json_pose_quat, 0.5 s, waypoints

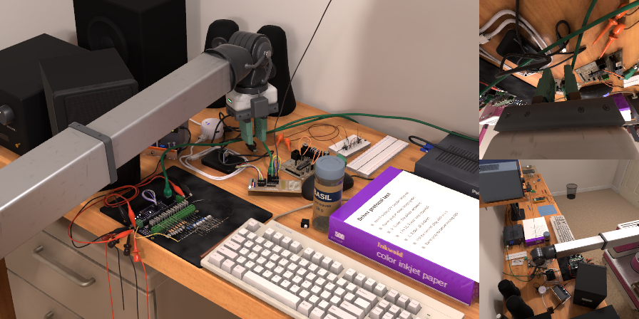R -49 -1139 814, -12 5 -99, -44 -90 1, 19. Camera -924 -2 1661, 53 -66 -53, -78 -63 1
{"arm": {"position": [-0.049, -1.139, 0.814], "rotation": [0.012, -0.971, 0.228, 0.065], "gripper": 0.019}}

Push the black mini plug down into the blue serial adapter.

{"arm": {"position": [-0.044, -1.121, 0.824]}}
